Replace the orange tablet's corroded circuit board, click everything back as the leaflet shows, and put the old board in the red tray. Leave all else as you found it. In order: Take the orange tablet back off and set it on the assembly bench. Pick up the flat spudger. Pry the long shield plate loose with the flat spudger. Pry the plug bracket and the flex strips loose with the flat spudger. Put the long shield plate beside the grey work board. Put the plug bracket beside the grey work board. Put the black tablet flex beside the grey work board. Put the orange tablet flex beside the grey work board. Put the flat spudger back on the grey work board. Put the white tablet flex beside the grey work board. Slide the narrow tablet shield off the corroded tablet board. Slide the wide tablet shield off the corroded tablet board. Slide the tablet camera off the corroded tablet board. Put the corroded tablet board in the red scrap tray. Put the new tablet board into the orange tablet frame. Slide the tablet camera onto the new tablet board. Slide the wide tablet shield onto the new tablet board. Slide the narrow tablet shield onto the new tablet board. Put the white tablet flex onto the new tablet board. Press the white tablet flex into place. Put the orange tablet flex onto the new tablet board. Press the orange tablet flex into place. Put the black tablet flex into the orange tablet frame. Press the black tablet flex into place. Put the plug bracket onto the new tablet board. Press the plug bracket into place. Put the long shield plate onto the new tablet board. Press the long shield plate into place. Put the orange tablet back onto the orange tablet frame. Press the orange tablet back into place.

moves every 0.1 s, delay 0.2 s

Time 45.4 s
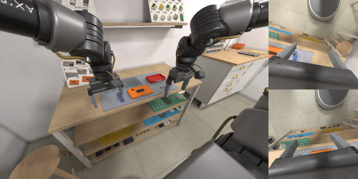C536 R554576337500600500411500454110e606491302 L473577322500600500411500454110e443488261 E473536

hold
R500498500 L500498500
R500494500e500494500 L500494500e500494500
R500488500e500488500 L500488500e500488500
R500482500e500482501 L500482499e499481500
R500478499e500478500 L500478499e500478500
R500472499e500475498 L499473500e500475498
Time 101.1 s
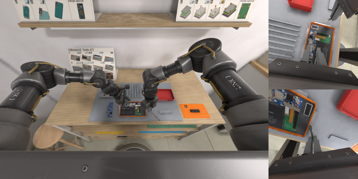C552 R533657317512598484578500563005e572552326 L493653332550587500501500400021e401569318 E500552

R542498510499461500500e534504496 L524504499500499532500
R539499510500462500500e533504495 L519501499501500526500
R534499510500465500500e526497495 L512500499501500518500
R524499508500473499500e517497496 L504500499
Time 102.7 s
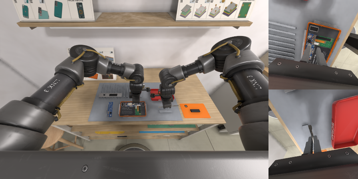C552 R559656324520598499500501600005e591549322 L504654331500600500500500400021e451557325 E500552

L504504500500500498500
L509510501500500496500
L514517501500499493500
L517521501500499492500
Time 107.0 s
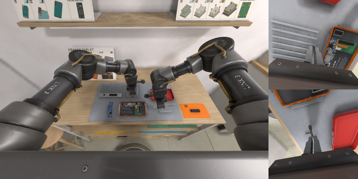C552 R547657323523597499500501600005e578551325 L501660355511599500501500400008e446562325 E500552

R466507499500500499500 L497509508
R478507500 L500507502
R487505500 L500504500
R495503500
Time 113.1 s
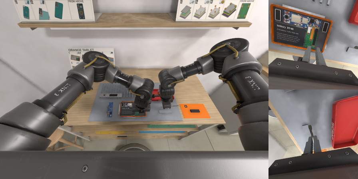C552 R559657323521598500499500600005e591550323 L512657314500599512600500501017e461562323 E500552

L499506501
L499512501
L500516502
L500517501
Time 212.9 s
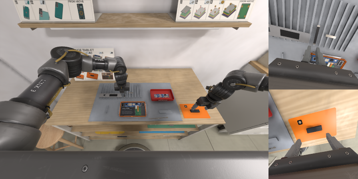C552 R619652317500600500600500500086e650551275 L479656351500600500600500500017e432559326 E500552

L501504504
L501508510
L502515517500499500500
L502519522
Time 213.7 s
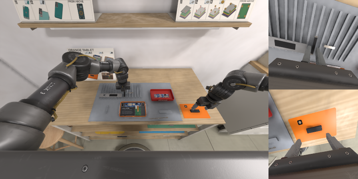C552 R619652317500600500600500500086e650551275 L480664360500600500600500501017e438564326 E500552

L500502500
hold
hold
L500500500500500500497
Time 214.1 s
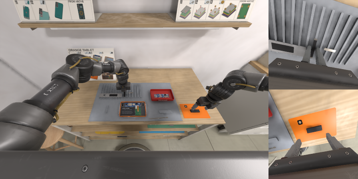C552 R619652317500600500600500500086e650551275 L480666361500600500600500501017e441566325 E500552

hold
hold
L500500500500500500497
hold
L500500500500500500497
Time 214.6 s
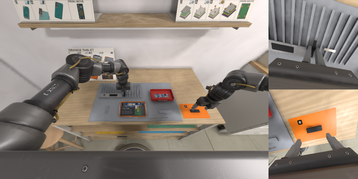C552 R619652317500600500600500500086e650551275 L480666361500600500600500501014e441567325 E500552

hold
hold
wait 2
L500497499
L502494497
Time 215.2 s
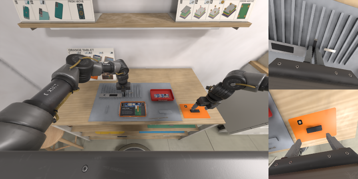C552 R619652317500600500600500500086e650551275 L480666361500600500600500501010e441567325 E500552

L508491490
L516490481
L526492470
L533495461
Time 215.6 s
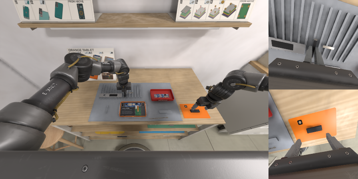C552 R619652317500600500600500500086e650551275 L482664358500600500600500501010e440565325 E500552

L538498455
L538498454
L538499454
L536500456
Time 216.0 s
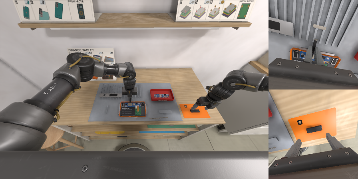C552 R619652317500600500600500500086e650551275 L493662346500600500600500501010e443565325 E500552

L532503461
L526505469
L517505479
L509505489e512500498
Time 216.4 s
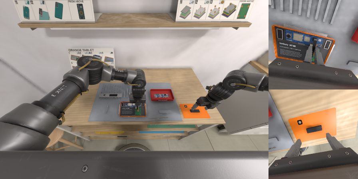C552 R619652317500600500600500500086e650551275 L509662327500600500600500501010e453568324 E500552

L504503495e507499499
hold
hold
L499500500500501500500
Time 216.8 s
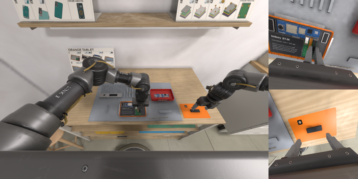C552 R619652317500600500600500500086e650551275 L512663322499600500600501501010e458569323 E500552

hold
L500500500
L500502500
L500504500
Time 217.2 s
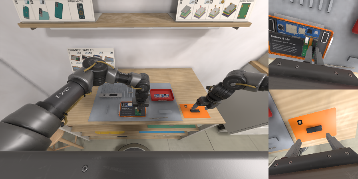C552 R619652317500600500600500500086e650551275 L512664322499600500600501500010e458569323 E500552

L500506500
L500506500
L500504500500500500506
hold
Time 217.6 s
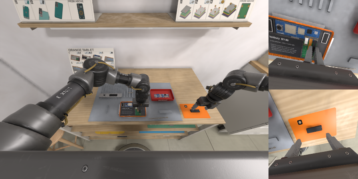C552 R619652317500600500600500500086e650551275 L512665323499600500600501500010e458570322 E500552

hold
hold
L499499500
L499496500
L500494496500500500497
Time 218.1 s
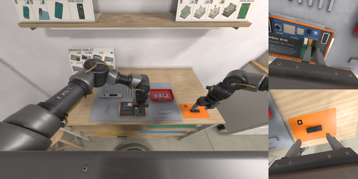C552 R619652317500600500600500500086e650551275 L513666323499600500600501500015e459570322 E500552

L502494489
L503496483500500500497
L503497480
L502498484500500500497
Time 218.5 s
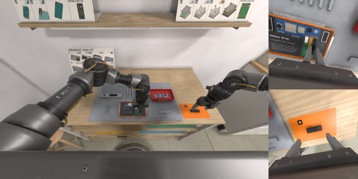C552 R619652317500600500600500500086e650551275 L513664321499600500600501500013e459569322 E500552

hold
L500500498500500500497
L499500500
hold
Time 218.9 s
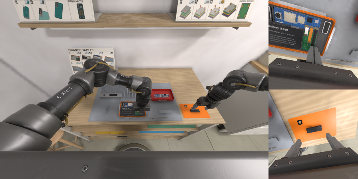C552 R619652317500600500600500500086e650551275 L514663315499600500600501500002e459570322 E500552

L499500501
L500501505
L500502509
L499503514
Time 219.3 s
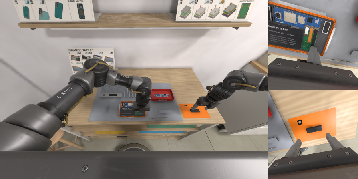C552 R619652317500600500600500500086e650551275 L513663315499600500600501500000e459570322 E500552

L499504516
L499506515
L500507510
L500508505
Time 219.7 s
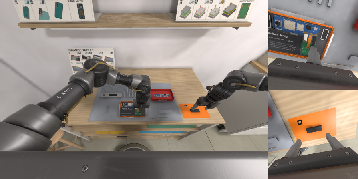C552 R619652317500600500600500500086e650551275 L513665321499600500600501500000e459570322 E500552

L500508503
L500509502
hold
hold
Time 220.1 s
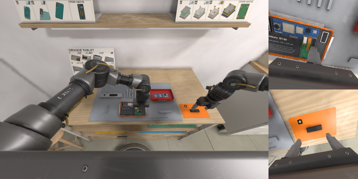C552 R620652318500600500600500500086e650551276 L513666323499600500600501500000e460571323 E500552

L500508502
L500506502
L500503502
L500500502
L500498502500499499500
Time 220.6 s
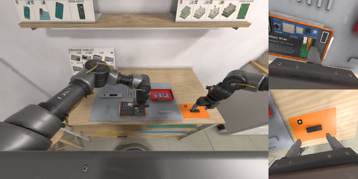C552 R619652318500600500600500500086e650551276 L513666323499600500600501500000e460571323 E500552

L500499502
L500500500
L500502500
L500502500
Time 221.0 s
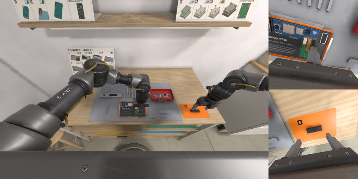C552 R619652317500600500600500500086e650551275 L513665322500600500600500501000e459570322 E500552

L500502500
hold
hold
L500500500
L500498499
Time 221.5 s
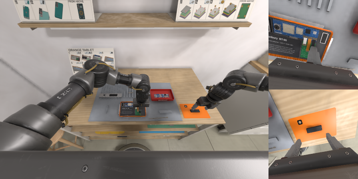C552 R619652317500600500600500500086e650551275 L513666323500600500600500501000e459571322 E500552

L500496493
L500494486
L500495481
L499495481
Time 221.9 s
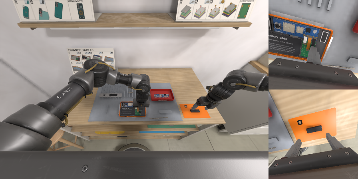C552 R619652317500600500600500500086e650551275 L513665321500600500600500501000e459570322 E500552

L499497488
L500499495
hold
hold
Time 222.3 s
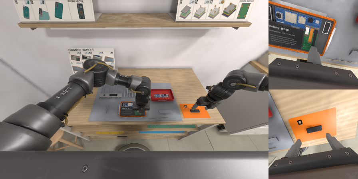C552 R619652317500600500600500500086e650551275 L513663315500600500600500501000e458570322 E500552

hold
L499500503
L499501507
L498502513500499500500
L498502517
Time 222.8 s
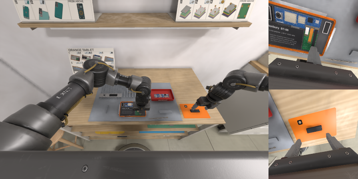C552 R619652317500600500600500500086e650551275 L513663315500600500600500501000e458570322 E500552

L498502516500498500500
L498501511
L498501505
hold
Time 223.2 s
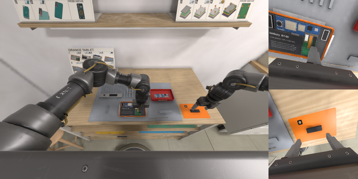C552 R619652317500600500600500500086e650551275 L513664321500600500600500502000e458570322 E500552

L500502500
L500503500
L500504500
L500504500
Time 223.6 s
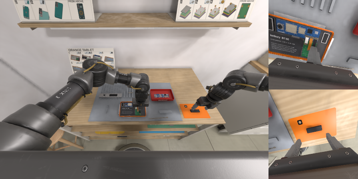C552 R619652317500600500600500500086e650551275 L512664323500600500600500503000e458570322 E500552

hold
hold
L500502500500501500500
L500502500500503500500
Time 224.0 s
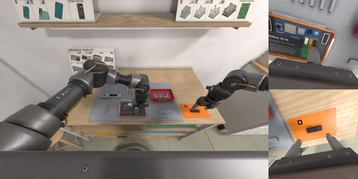C552 R619652317500600500600500500086e650551275 L512666323500600500600500503000e458571322 E500552

hold
L500501500
L500499500
L500497498
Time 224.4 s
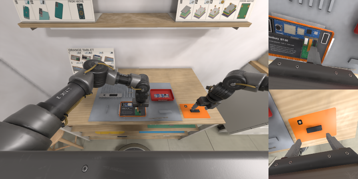C552 R619652317500600500600500500086e650551276 L512666323500600500600500500000e458571322 E500552

L501495492
L502495486
L502496482
L502496482
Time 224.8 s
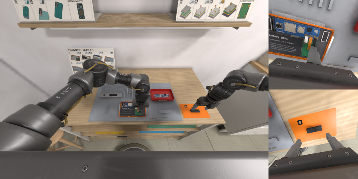C552 R619652317500600500600500500086e650551275 L513665321500600500600500500000e458570322 E500552

L502497488
L501499495
hold
hold
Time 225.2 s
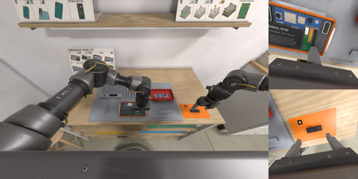C552 R619652317500600500600500500086e650551275 L513663315500600500600500500000e459571322 E500552

hold
L499501505
L499502510
L499504515
L500505516
L500506514
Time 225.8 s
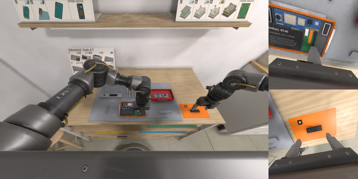C552 R619652317500600500600500500086e650551275 L513664317500600500600500500000e458571322 E500552

L500508509
L500509504
L500509502
L499510502
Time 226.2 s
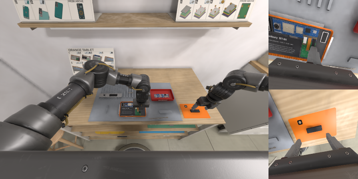C552 R619652317500600500600500500086e650551275 L513666322500600499600500500000e459571322 E500552

hold
hold
hold
L499507502
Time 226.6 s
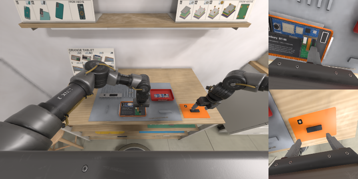C552 R620652318500600500600500500086e651551276 L514666323500600500600500500000e459572323 E500552

L499504502
L499501502
L499498502
L500499502
L500501500
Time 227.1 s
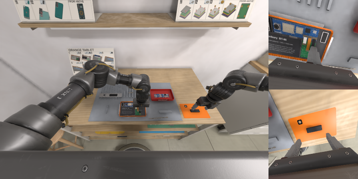C552 R619652317500600500600500500086e650551276 L513666323500600499600500500000e459571322 E500552

L500502499e503498500
L499502499
hold
L500503500
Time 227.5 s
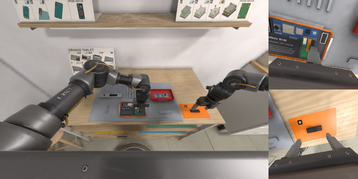C552 R619652317500600500600500500086e650551275 L513666323500600500600500500000e459571322 E500552

hold
hold
hold
L500500500
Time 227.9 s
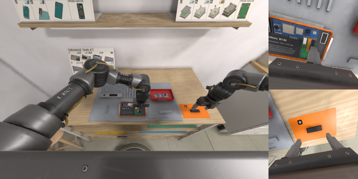C552 R619652317500600500600500500086e650551275 L513666323500600500600500500000e459570322 E500552

L500498499
L500496493
L500495486
L500495481
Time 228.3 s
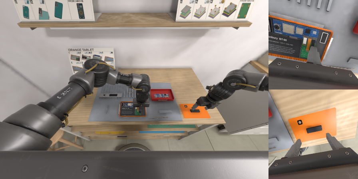C552 R619652317500600500600500500086e650551275 L513665322500600500600500500000e459570322 E500552

L499495481
L499497488
L500499495
hold
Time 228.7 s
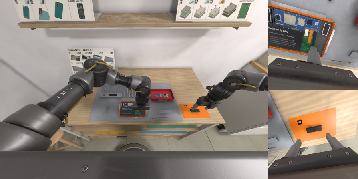C552 R619652317500600500600500500086e650551275 L513663316500600500600500500000e459570322 E500552

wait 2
L499500503
L499501507500499500500
L498502514500497500500
L497502517500497500500
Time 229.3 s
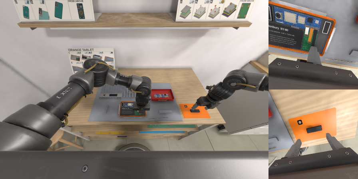C552 R619652317500600500600500500086e650551275 L513663315500600500600500500000e459570322 E500552

L497502515500497500500
L498501511
L499501506
hold
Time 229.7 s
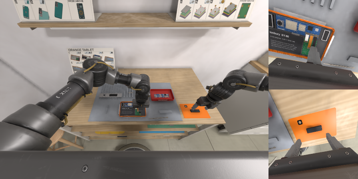C552 R619652317500600500600500500086e650551275 L512664321500600500600500504000e458570322 E500552

L500502500
L500503499
L500504499
L499504500
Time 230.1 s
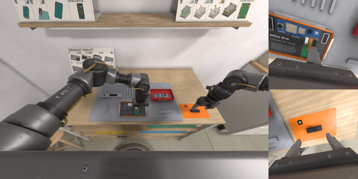C552 R619652317500600500600500500086e650551275 L512664323500600500600500505000e458570322 E500552

hold
hold
L500502500500502500500
L500502500500504500500
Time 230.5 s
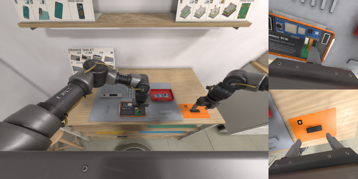C552 R619652317500600500600500500086e650551275 L512665323500600500600500505000e458571322 E500552

L500502500500504500500
L500501500
L500499500
L500497499
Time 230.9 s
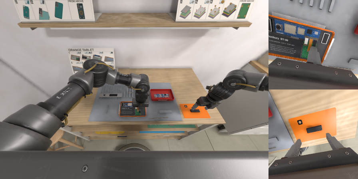C552 R619652317500600500600500500086e650551275 L512665323500600500600500501000e458571322 E500552

L501495493
L502495485
L502496481
L502497482
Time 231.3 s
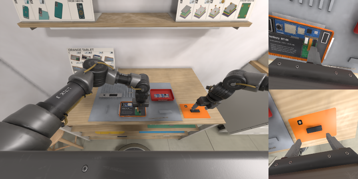C552 R619652317500600500600500500086e650551275 L512664322500600500600500500000e458570322 E500552

L502498488
hold
hold
hold
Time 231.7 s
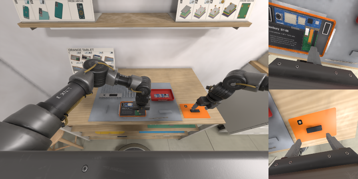C552 R619652317500600500600500500086e650551275 L513663316500600500600500500000e459570322 E500552

L499500505
L499502510
L499503516
L500505517
